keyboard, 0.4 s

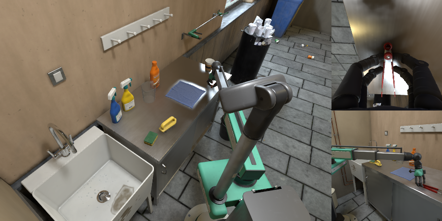R 468 1103 1438, 14 96 24, -88 1 48, 17, tips 18 -12 146, 18 21 145, -18 22 147, -18 -16 145. Camera 1472, 2 71 70, 100 -3 0

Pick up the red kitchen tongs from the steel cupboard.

> x17 thumb 0 7 -4 index 0 -11 -5 middle 0 -10 -6 ring 0 8 -4
